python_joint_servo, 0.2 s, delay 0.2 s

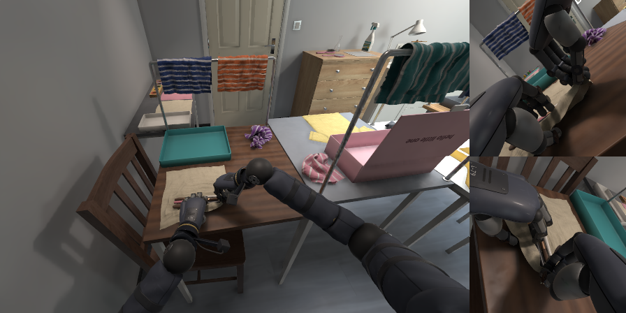R joints 42 27 -49 104 47 -72 7, 532 -41 827, 2 2 -100, 68 73 3, 0, tips 18 50 119, 16 61 125, 5 42 123, -12 48 122, -28 49 109. L joints 7 15 -41 115 -29 -52 45, 525 36 807, 57 -10 -82, -81 15 -57, 26, tips 15 -26 124, 21 -68 126, 4 -67 125, -12 -68 121, -28 -71 109. Torso joints 637. Base. Head -9 40. Camera 134 -13 1359, 76 -12 -64, -16 -99 0
right.servo_j([0.742, 0.474, -0.851, 1.814, 0.815, -1.252, 0.115])
right.gripper.move(0.000)
right.move_thumb(0.018, 0.050, 0.119)
right.move_index(0.016, 0.061, 0.125)
right.move_middle(0.005, 0.042, 0.123)
right.move_ring(-0.012, 0.048, 0.122)
right.move_little(-0.028, 0.049, 0.109)
left.servo_j([0.119, 0.260, -0.710, 2.012, -0.500, -0.904, 0.780])
left.gripper.move(0.026)
left.move_thumb(0.015, -0.026, 0.124)
left.move_index(0.021, -0.068, 0.126)
left.move_middle(0.004, -0.067, 0.125)
left.move_ring(-0.012, -0.068, 0.121)
left.move_little(-0.028, -0.071, 0.109)
torso.move(0.637)
base.move(0.000, 0.000, 0.000)
head.move(-0.157, 0.690)

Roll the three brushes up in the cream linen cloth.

right.move_thumb(0.020, 0.074, 0.104)
right.move_index(0.020, 0.039, 0.116)
right.move_middle(0.005, 0.035, 0.119)
right.move_ring(-0.012, 0.047, 0.122)
left.servo_j([0.142, 0.263, -0.716, 1.995, -0.490, -0.904, 0.790])
left.gripper.move(0.027)
left.move_middle(0.004, -0.068, 0.125)
left.move_ring(-0.013, -0.068, 0.121)
